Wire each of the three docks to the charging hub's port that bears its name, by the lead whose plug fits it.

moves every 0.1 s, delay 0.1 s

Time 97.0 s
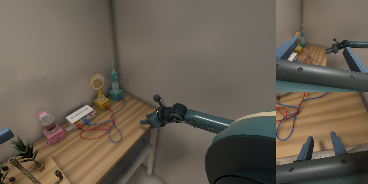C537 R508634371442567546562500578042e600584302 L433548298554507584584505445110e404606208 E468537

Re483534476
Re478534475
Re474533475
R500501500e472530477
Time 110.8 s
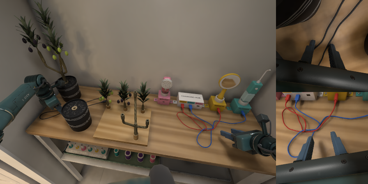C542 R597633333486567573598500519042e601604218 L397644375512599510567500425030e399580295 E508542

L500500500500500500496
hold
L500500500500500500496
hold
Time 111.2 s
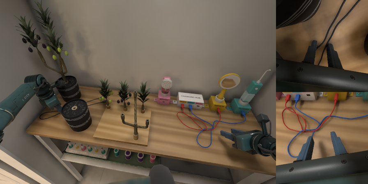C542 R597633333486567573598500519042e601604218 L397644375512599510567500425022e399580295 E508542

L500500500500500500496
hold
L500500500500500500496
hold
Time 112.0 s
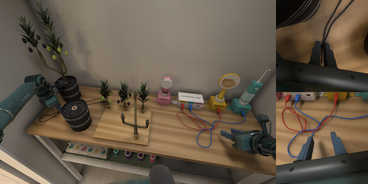C542 R597633333486567573598500519042e601604218 L397644375512599510567500425006e399580295 E508542

hold
hold
L500500500500500500497
hold
hold
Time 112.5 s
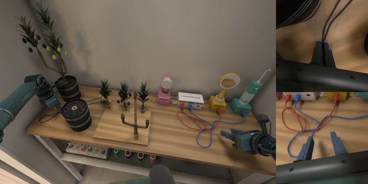C542 R597633333486567573598500519042e601604218 L397644375512599510567500425005e399580295 E508542

L500494497500500500505
L501488492
L502479482501498499505
L504472474502496498500
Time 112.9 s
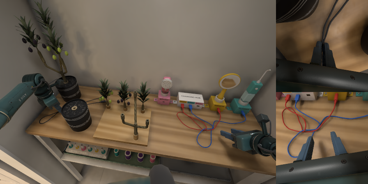C542 R597633333486567573598500519042e601604218 L397640373511599511567500426006e397580293 E508542

L504464474503494496500
L505461479503494496500
L505458484503495496500
L506457488504495496500
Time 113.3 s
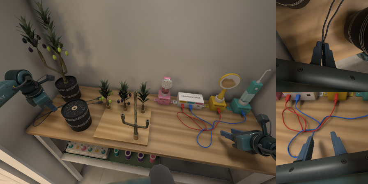C542 R597633333486567573598500519042e601604218 L399625363514598516572501431006e385577280 E508542

L505456490504496495500e486486486
L505456491503496496500
L504455494503497497500
L503455496503498497500
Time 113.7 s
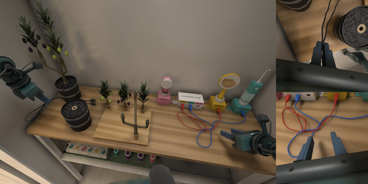C542 R597633333486567573598500519042e601604218 L401607358518596522576500435006e378570274 E508542

L503455497503499497500
L504455497503499498500
L504455497503499498500
L504454497502499498500
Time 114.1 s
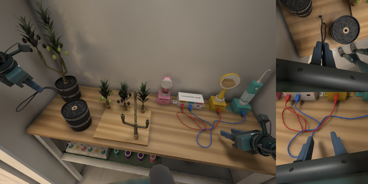C542 R597633333486567573598500519042e601604218 L403588357521594527578501437006e375563273 E508542

L503455498502499497500e502493509
L503457498503499497500
L503462498e500488507
L503470498502500499500e498486504
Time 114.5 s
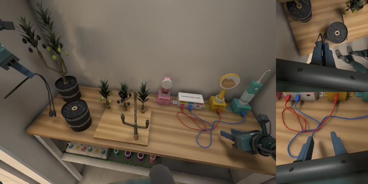C542 R597633333486567573598500519042e601604218 L404569355524592531579500438006e375559276 E508542

L501483499e499491503
Le499496500
hold
hold
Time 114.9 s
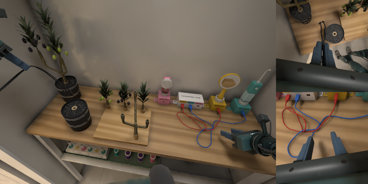C542 R597633333486567573598500519042e601604218 L404563355525592532578500438006e375555277 E508542

hold
hold
hold
hold
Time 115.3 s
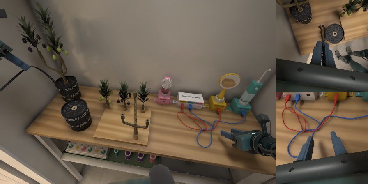C542 R597633333486567573598500519042e601604218 L404563355525591532578500438006e375555277 E508542

hold
hold
hold
hold
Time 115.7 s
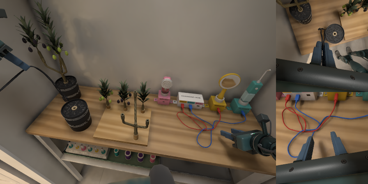C542 R597633333486567573598500519042e601604218 L404563355525591532578500438006e375555277 E508542

hold
hold
hold
R500492493 L506489500e501495504
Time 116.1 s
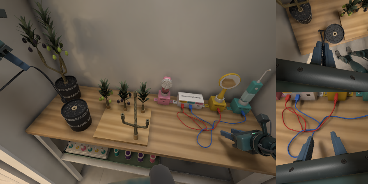C542 R597633333486567573598500519042e601604218 L404563355525591532578500438006e375555277 E508542

R499485483 L515477499501500499500e503490510
R498487467500501500500 L529467498502499499500e504484514
R496496455 L541466497502499498500e507483519
R493502449501501500500 L550470496502499498500e510486522
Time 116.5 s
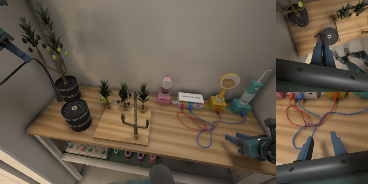C542 R597628323487567573598500518042e602602211 L413553354526591533579500439006e376551281 E508542

R491505448 L556477496503500498500e512489522
R490507447500499500500 L559485496503500498500e514492523
R490507449 L560491496503500497500
R490507453 L561496496503501497500e520494526
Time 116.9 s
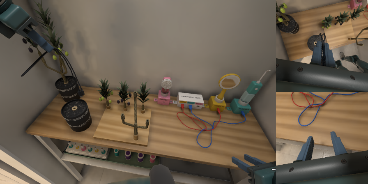C542 R593631301487567573598500518042e596595189 L436545352528589537579500439006e381546290 E508542

R491505461500499500500 L561498496503503498500e522494526
R494504470 L561500494503507497500e523497525
R496502480 L561502494503509496500
R498501490 L561503494503511496500
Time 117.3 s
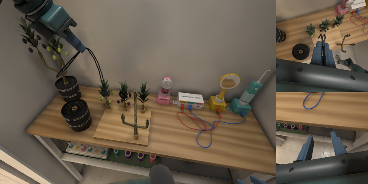C542 R590632286487567573598500518042e589584173 L462545350533586538575500434006e390545301 E508542

L562503494503512497500
L562505493503512497500
L562505492502512497500
L561506491502512498500
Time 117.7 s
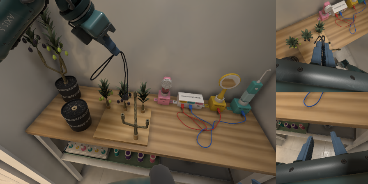C542 R590632284487567573598500518042e588582170 L488546347543583535563500423006e404546312 E508542

L560506490502512498500
L560506489501512498500
L560507489500513498500
L559508488500513498500
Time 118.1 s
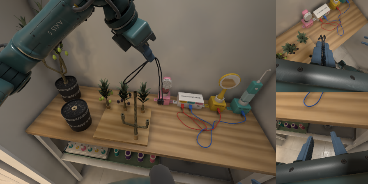C542 R590632284487567573598500518042e588583171 L513549342550582528549500413006e422546320 E508542

L558509487501513499500
L558510486501513499500
L558513486500513500500
L557516485500513500500
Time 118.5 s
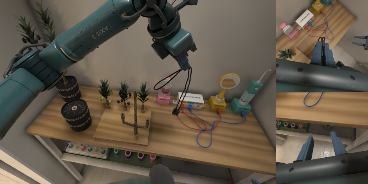C542 R590632284487567573598500518042e588583171 L538553337555581518531500405006e441547323 E508542

L553516486500512500500
L533511491500508500500
L512504497
L499500501500500499500
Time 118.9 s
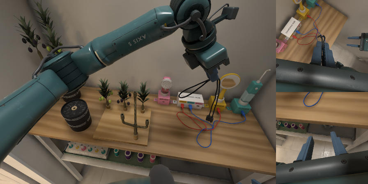C542 R590633284486567573598500518042e588583171 L556559332557582510517500402005e457547322 E508542

hold
hold
L500500500
L506503498500502500500
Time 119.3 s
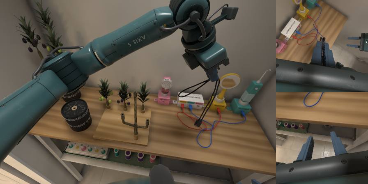C542 R590632284487567573598500518042e588583171 L556558332557581510518500402005e457547322 E508542

L526512493500507500500
L545521489500511501500
L553526487500513501500
L550527487500512501500
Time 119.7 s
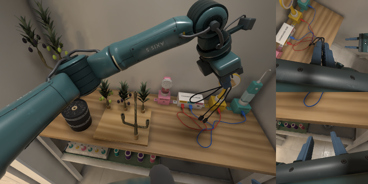C542 R590632284487567573598500518042e588583171 L568564329557582504507500400006e466548320 E508542

L543527489500508500500
L535525492500504500500
L525520496
L514517498500500501500
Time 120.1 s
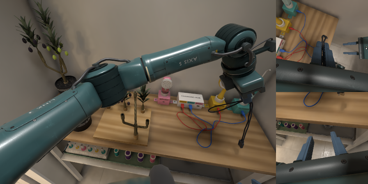C542 R590632284487567573598500518042e588583171 L585575325556583498496500400005e482550313 E508542

L502519499500500502500
L493524499501500503500e497514500
L485532500501500504500
L480536500500500505500
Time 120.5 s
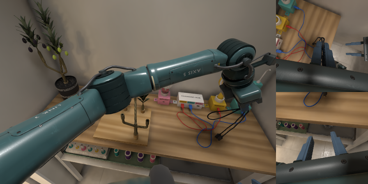C542 R590632284487567573598500518042e588582171 L585584325554584498496500400006e485553311 E508542

L476538501499500506500
L474537501499500506500
L473536501500500506500
L474535500501500506500
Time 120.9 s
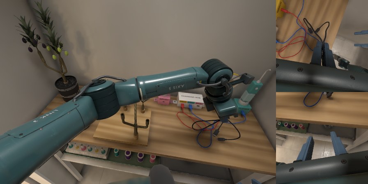C542 R590632284487567573598500518042e589582171 L575600325547588498497500400005e478561313 E508542

L474536500500500506500
L473536500500500506500
L473536501500500506500
L474535501500500506500
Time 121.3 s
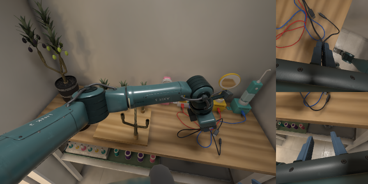C542 R590632284486567573598500518042e589582171 L564615325539592499497500400005e470567314 E508542

L476533500500500505500
L480529500500501504500
L485521501500500504500
L489515500
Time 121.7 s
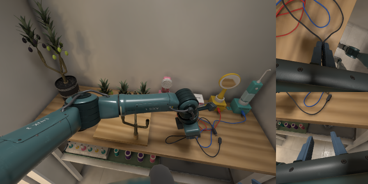C542 R590632284487567573598500518042e589582171 L555628326533594499496500400006e464573314 E508542

L494507500
hold
hold
hold
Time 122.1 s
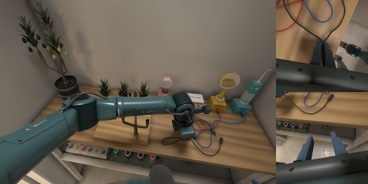C542 R590632284487567573598500518042e589582171 L553631326531595499497500400006e462574313 E508542

hold
hold
hold
hold
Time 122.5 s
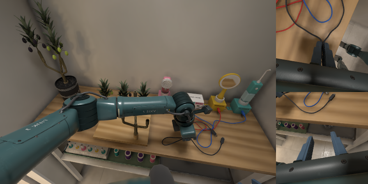C542 R590632284487567573598500518042e589582171 L553631326531595499497500400006e462574313 E508542

hold
hold
hold
hold
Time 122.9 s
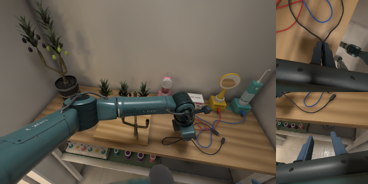C542 R590632284487567573598500518042e589582171 L553631326531595499497500400006e462574313 E508542

hold
hold
hold
hold
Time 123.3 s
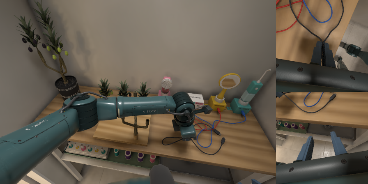C542 R590632284487567573598500518042e589582171 L553631326531595499497500400006e462574313 E508542

hold
L501490499500501498500
L503479498500501496500e494498502
L505465497499500493500
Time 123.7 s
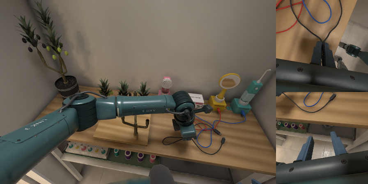C542 R590632284487567573598500518042e588582171 L553628326533594499496501400005e461574314 E508542

L506457496499500491500
L512453496499500491500
L518455495499500492500
L525457495500500493500
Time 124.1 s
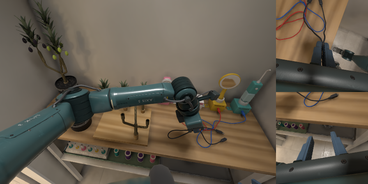C542 R590632284487567573598500518042e589583171 L557611324544590498496500400005e458570316 E508542

L528459495500501494500
L529460496500500494500
L530460496500500493500
L533464494500500493500
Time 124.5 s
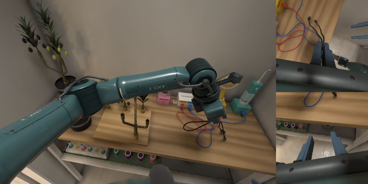C542 R590632284487567573598500518042e588583171 L569593322552585498496500400005e466563317 E508542

L536469494500500494500
L535475494500500495500
L530480495500500495500
L522485496
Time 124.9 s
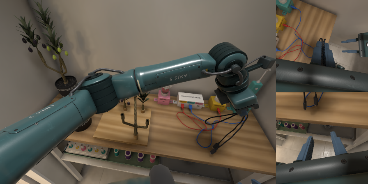C542 R590632284487567573598500518042e588583171 L583581319559581497496500400005e477557314 E508542

L514490498500500498500
L508495499
L503498500500500499500
hold
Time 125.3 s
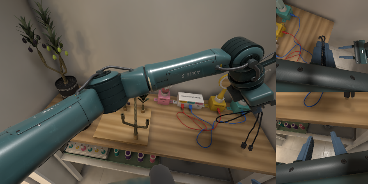C542 R590632284487567573598500518042e588583171 L588577318561579497496500400005e483554312 E508542

hold
hold
hold
hold
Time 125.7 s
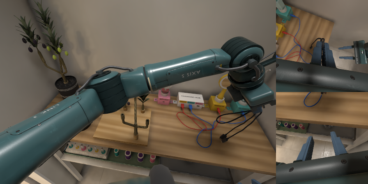C542 R590632284487567573598500518042e588583171 L588577318561579498496500400005e483554312 E508542

hold
hold
hold
hold
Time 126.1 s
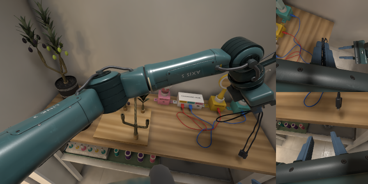C542 R590632284487567573598500518042e589583171 L588577318561579498496500400005e483554312 E508542

hold
hold
hold
hold
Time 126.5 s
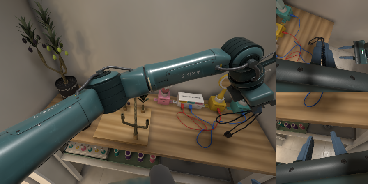C542 R590632284487567573598500518042e589583171 L588577318561579498496500400005e483554312 E508542

hold
hold
hold
hold
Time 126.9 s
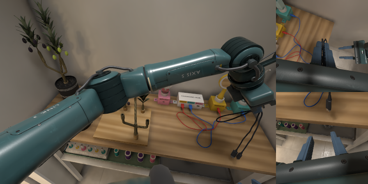C542 R590632284487567573598500518042e589583171 L588577318561579498496500400005e483554312 E508542

hold
hold
hold
hold
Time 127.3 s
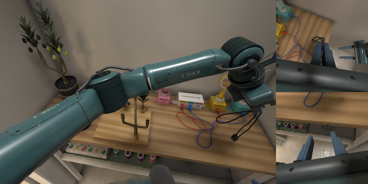C542 R590632284487567573598500518042e589583171 L588577318561579498496500400005e483554312 E508542

hold
hold
hold
hold
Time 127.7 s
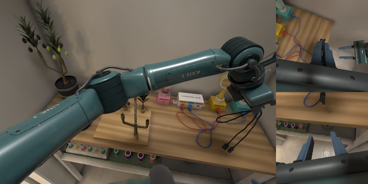C542 R590632284487567573598500518042e589583171 L588577318561579498496500400005e483554312 E508542

hold
hold
hold
hold
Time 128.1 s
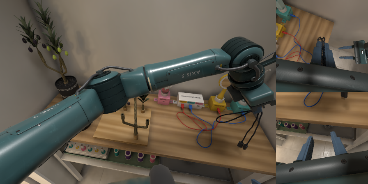C542 R590632284487567573598500518042e589583171 L588577318561579498496500400005e483554312 E508542

hold
hold
hold
hold
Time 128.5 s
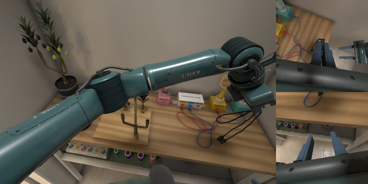C542 R590632284487567573598500518042e589583171 L588577318561579498496500400005e483554312 E508542

hold
hold
hold
hold
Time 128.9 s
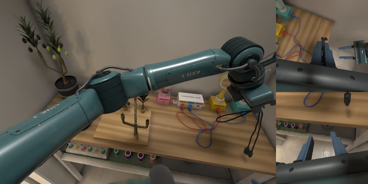C542 R590632284487567573598500518042e589583171 L588577318561579498496500400005e483554312 E508542

hold
hold
hold
hold
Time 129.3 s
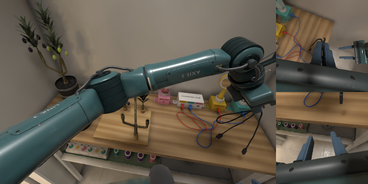C542 R590632284487567573598500518042e589583171 L588577318561579498496500400005e483554312 E508542

hold
hold
hold
hold
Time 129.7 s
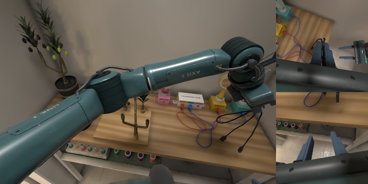C542 R590632284487567573598500518042e589583171 L588577318561579498496500400005e483554312 E508542

hold
hold
hold
hold
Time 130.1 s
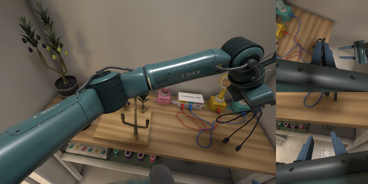C542 R590632284487567573598500518042e589583171 L588577318561579498496500400005e483554312 E508542

hold
hold
hold
hold
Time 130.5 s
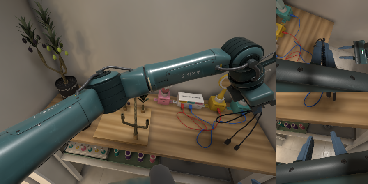C542 R590632284487567573598500518042e589583171 L588577318561579498496500400005e483554312 E508542

hold
hold
hold
hold
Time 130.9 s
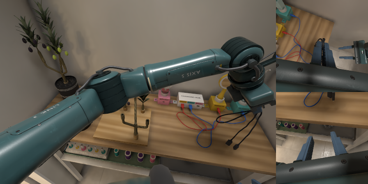C542 R590632284487567573598500518042e589583171 L588577318561579498496500400005e483554312 E508542

hold
hold
hold
hold
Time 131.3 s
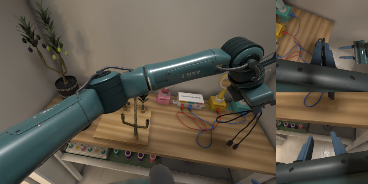C542 R590632284487567573598500518042e589583171 L588577318561579498496500400005e483554312 E508542

hold
hold
hold
hold
L500501500
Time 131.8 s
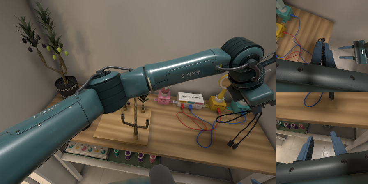C542 R590632284487567573598500518042e589583171 L588577318561579498496500400005e483554312 E508542

L503504500499501498500
L506507500499501496500
L509509499500501495500
L510509499500502495500
